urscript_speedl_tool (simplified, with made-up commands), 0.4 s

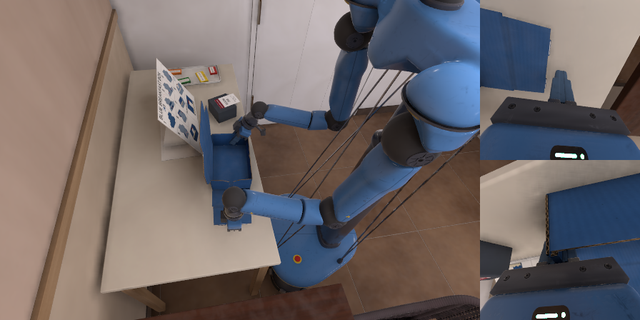R -11 967 830, -52 86 -3, 6 0 -100, 13. L 1 953 388, 0 100 0, 6 0 -100, 0. Base. Camera 1002, 2 80 59, 100 -3 0

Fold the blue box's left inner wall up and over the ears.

right: speedl(in_tool([0.003, 0.000, -0.005, 0.00, 0.00, 0.00]), a=5)
right: rq_move(244)
left: speedl(in_tool([0.000, 0.000, 0.000, 0.00, 0.00, 0.00]), a=5)
left: rq_move(255)
set_base([0.000, 0.000, 0.000])
